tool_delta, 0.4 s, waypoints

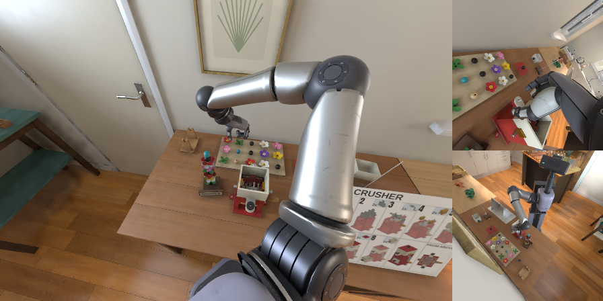R 45 419 416, 0 100 0, 99 0 10, 27, tips 12 12 105, 13 67 106, 5 37 62, -8 34 55. Base. Head -35 50. Camera 684, 0 77 64, 100 0 0

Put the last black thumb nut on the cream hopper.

R531470482500501441501t500500500i500500500m500499499r500500500 B500500500
